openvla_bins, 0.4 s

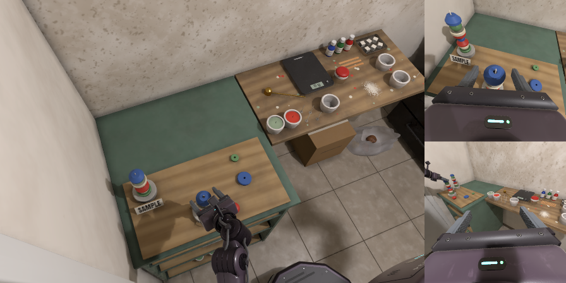R 813 23 1016, -86 -31 41, 47 -79 39, 110. L -26 182 1028, -43 -33 84, 84 -47 25, 75. Base. Camera 2033, 0 -47 -88

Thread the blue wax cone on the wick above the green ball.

128 128 128 128 128 128 255 131 132 124 128 128 128 173 128 128 128
